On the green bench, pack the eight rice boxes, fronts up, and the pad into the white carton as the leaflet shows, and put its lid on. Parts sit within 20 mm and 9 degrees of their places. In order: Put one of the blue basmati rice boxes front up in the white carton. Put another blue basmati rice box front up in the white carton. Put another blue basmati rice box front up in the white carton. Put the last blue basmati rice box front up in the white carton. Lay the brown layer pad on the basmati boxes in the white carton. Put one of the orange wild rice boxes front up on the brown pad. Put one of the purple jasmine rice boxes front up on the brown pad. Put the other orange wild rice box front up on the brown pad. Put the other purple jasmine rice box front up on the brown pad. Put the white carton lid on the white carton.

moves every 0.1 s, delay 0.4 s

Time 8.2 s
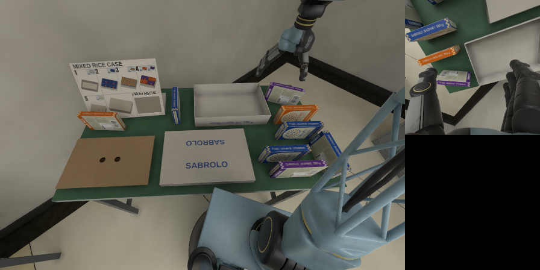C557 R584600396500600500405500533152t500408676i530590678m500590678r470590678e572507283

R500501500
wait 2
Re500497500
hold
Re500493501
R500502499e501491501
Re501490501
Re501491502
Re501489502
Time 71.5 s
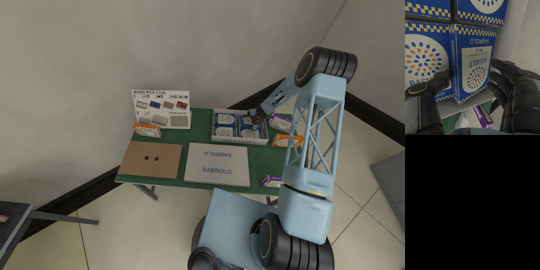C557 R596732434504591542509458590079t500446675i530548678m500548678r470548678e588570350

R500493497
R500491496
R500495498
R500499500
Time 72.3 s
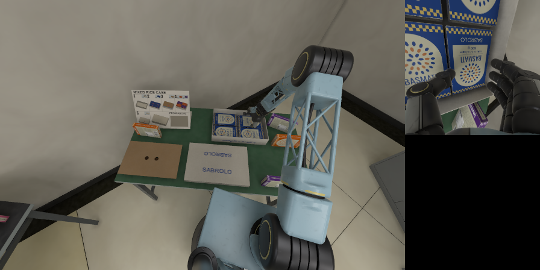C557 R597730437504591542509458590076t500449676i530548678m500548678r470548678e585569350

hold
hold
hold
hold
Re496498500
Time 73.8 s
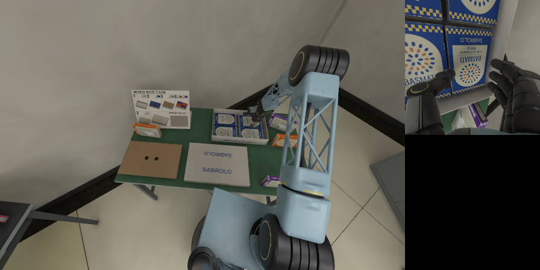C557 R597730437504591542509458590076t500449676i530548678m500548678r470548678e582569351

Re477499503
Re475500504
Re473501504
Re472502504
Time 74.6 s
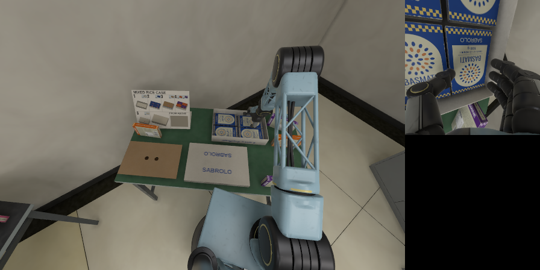C557 R597730437504591542509458590076t500449676i530548678m500548678r470548678e569569354

R490495495504498498500t500508500i500492500m500492500r500492500e485492496
R488493493506498498500t500511500i500490500m500490500r500490500e481490495
R488493492506498498500t500512500i500488500m500489500r500489500e470494496
R487494493506498497500t500503500i500498500m500498500r500498500e463498496
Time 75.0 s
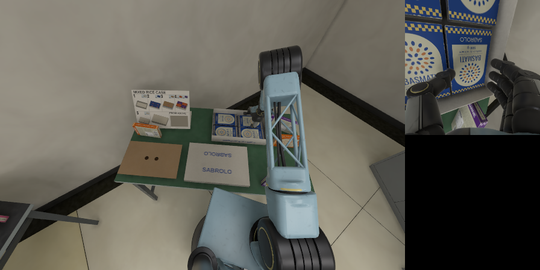C557 R597729437504591542508458590075t500449676i530548678m500548678r470548678e557572355

R483493492507497497500t500501500i500499500m500499500r500499500e459499494
R477491490509496496500t500502500i500498500m500498500r500498500e457498492
R473490488510495496500i500498500m500498500r500498500e459497490
R471490487511494496500t500512498i500493499m500494499r500494499e464497490
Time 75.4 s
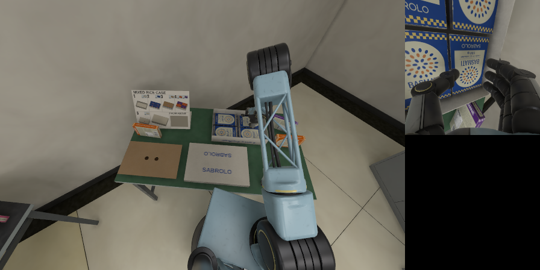C557 R592727435505587548505451587057t500458676i530538679m500539678r470538678e548570354

R463490483512493495500t500502500i500498500m500498500r500498500e466494488
R453488479514491493500t500503500i500497500m500498500r500498500e470491486
R445488476514489493500t500498500i500501500e463494483
R441490475512488494500t500499500e453501481
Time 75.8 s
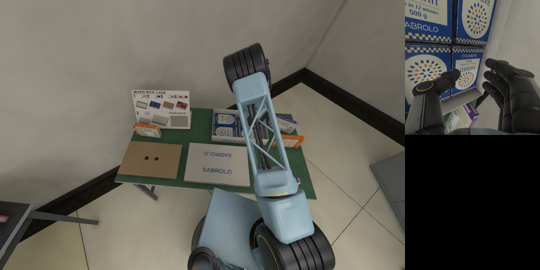C557 R581722431506580560496440580051t500462676i530535679m500536678r470536678e531570351

R440493475510486494500
R440495475508486495500
R440498475506485496500
R439500475505485497500
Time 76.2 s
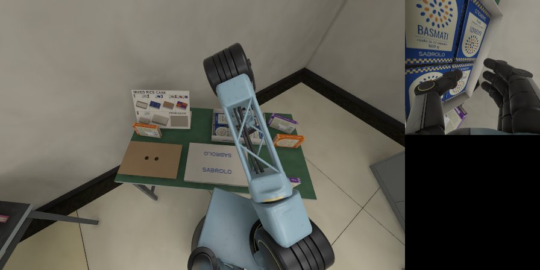C557 R564716424504568573482428567045t500465676i530532678m500534678r470533678e517567346

R438501475503485497500e465501477
R439502475502485496500e467499475
R440503476501484496500e471497475
R442504476499484496500e474495474
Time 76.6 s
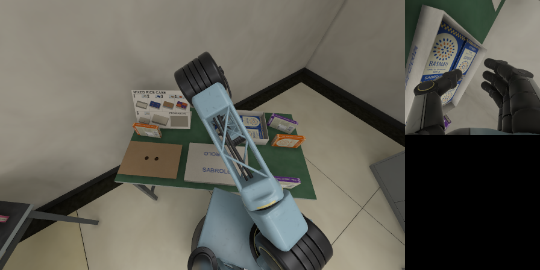C557 R539713413493559580464423553045t500465676i530533678m500533678r470533678e498569337

R441504476498485496500e476493473
R440505476498485496500e478491472
R440506477497485495500e481490472
R441507477495486494500e484487471
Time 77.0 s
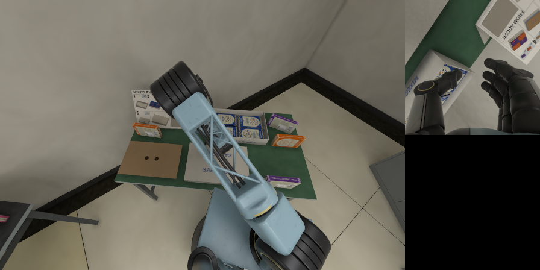C557 R513713403479557579449425541045t500465676i530533678m500533678r470533678e483570328

R442507477493486492500e487484471
R442508477492487491500
R441508477491487490500
R440510476489488489500
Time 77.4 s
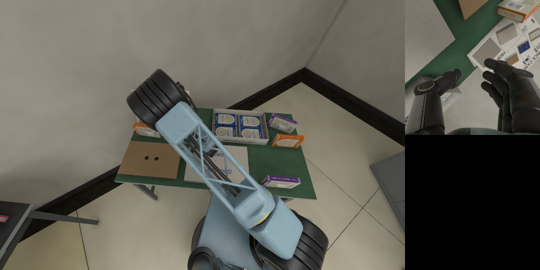C557 R483715392465563570434431529045t500465676i530533678m500533678r470533678e473568316

R442510478487489488500
R446510479486489487500
R453509482487490487500
R461507486488492489500
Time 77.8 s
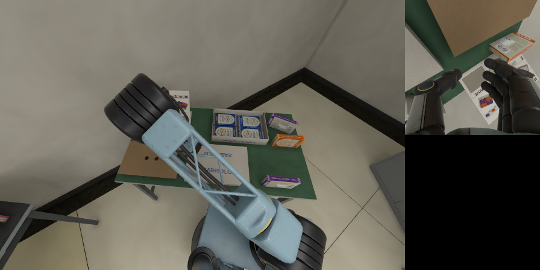C557 R458719382463575555420444522045t500465676i530533678m500533678r470533678e468562304

R466507488489494490500
R469506490489494491500
R467508489488494490500e530516545
R463509489486494489500e515527536
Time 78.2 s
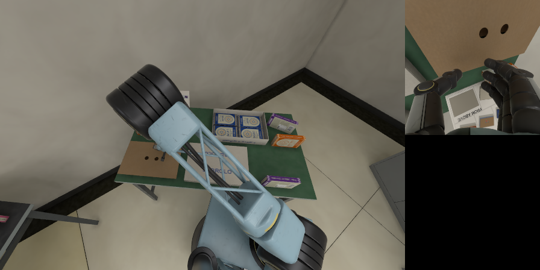C557 R436724373472589535408464518045t500465676i530533678m500533678r470533678e471557304

R463511486485494489500e502533526
R468513487486495490500
R479511491490496493500
R491506497
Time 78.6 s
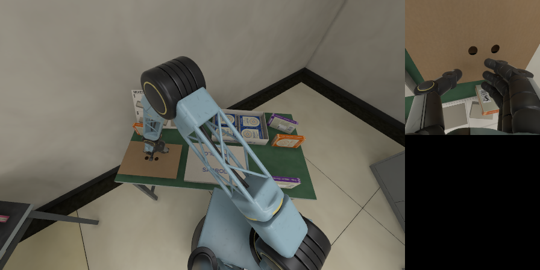C557 R422727367484597518403482514045t500465676i530533678m500533678r470533678e482561319

hold
hold
hold
Ri500513501r500513501
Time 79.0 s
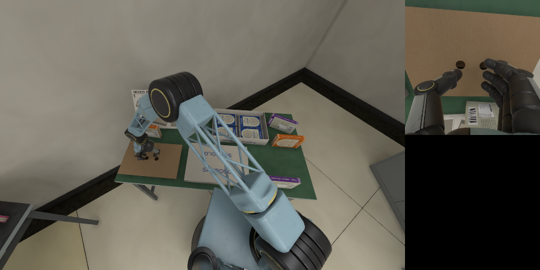C557 R410731363497600501400497509045t500465676i530533678m500533678r470533678e481575328

hold
Ri500513501r500513501
Ri500513500r500513500
Ri500514500r500514500
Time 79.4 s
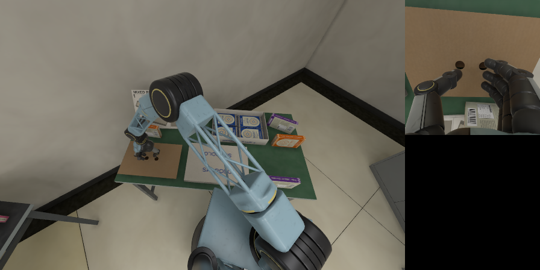C557 R410731363496600500401496509045t500465676i530534678m500533678r470533678e481576329

Ri500514500r500514500
Ri500514499r500514499
Ri500514498r500514498
Ri500514498r500514498
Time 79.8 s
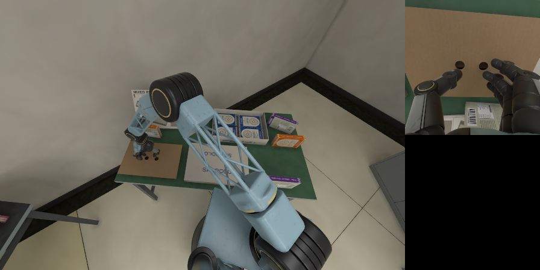C557 R410731363496600500401496509045t500465676i530551679m500533678r470550679e481576329

Ri500514497r500514497
Ri500514497r500514497
Ri500513496r500513496
R500502499i500513496r500513496
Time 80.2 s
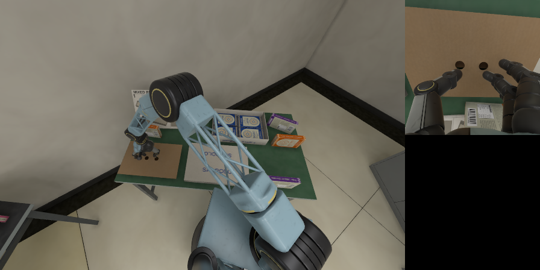C557 R410731363496600500401496509045t500465676i530566679m500533678r470565679e481576329

R499510499i500513495r500513495
R499517499i500511496r500511496
R500521500i500509497r500508497
R500519500i500506498r500506498
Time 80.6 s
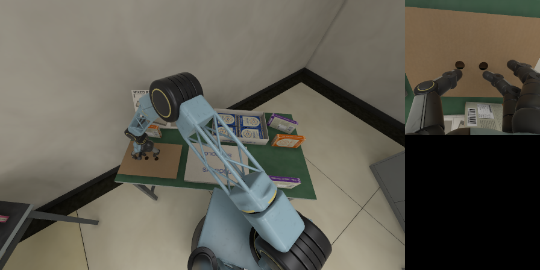C557 R410731363496600500401496509045t500465676i530584675m500533678r470584674e481576329

R501517500i500505498r500505499
R500514500i500505498r500504499
R500512499r500504499
R500509499i500504499r500504499
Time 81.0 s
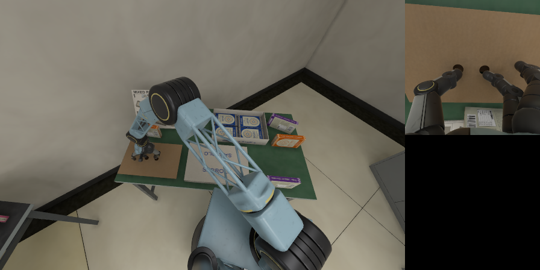C557 R410738363496600500401496510045t500465676i530597670m500533678r470596670e479580329

R500507500i500503499r500504499
R500506500i500503499r500504499
Ri500504499r500504498
R501505499r500504498
